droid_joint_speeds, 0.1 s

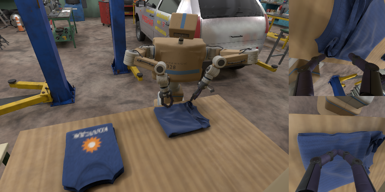R joints 108 22 -104 102 -64 14 68, 396 -101 839, -1 27 -96, -25 93 26, 0, tips 0 -5 146, 0 7 148. L joints 113 31 -102 127 -55 2 -33, 346 86 872, 13 -40 -91, 73 -58 36, 61, tips 0 39 146, 0 -39 147. Torso joints 387. Base. Camera 1287 -285 1574, -81 1 -59, 0 100 2

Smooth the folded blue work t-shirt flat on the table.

[0.01, -0.01, -0.02, -0.06, 0.00, -0.03, -0.06, 1.00, 0.000, -0.012, 0.002, 0.000, 0.014, 0.005, -0.02, -0.23, 0.04, -0.37, -0.12, 0.20, 0.53, 0.51, 0.000, 0.000, 0.000, 0.000, 0.000, 0.000, 0.000, 0.000, 0.000, 0.00]
